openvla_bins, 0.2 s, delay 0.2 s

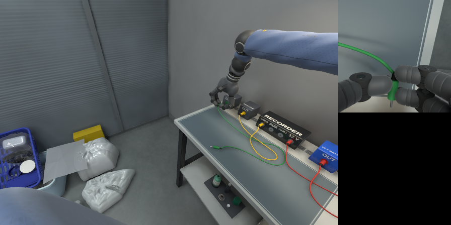R 285 -41 824, -14 69 71, -58 -63 51, 2, tips 0 -15 159, 15 9 160, -15 11 160. Base. Camera 523, 0 -79 -61

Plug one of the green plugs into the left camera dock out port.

132 129 133 128 128 128 0 128 129 128 128 128 128 128 128 128 128 128 128
